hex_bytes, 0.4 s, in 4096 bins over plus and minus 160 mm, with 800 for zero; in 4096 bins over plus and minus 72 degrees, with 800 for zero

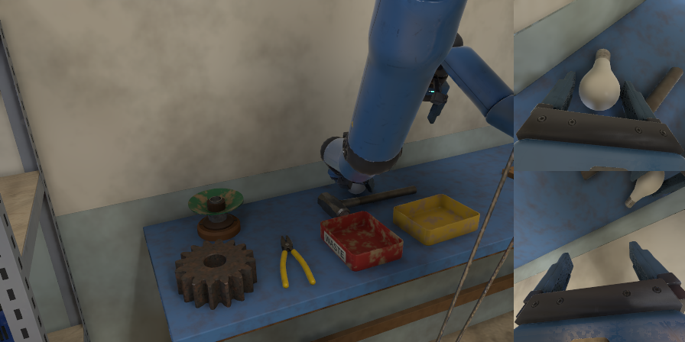R 411 385 1192, -15 91 39, -99 -11 -11, 94. L 251 567 1165, 37 71 60, 85 0 -52, 76. Base. Camera 595, -3 40 92, 100 7 0

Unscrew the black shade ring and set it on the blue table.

80080080080080080000099F80366080080080031A800800800
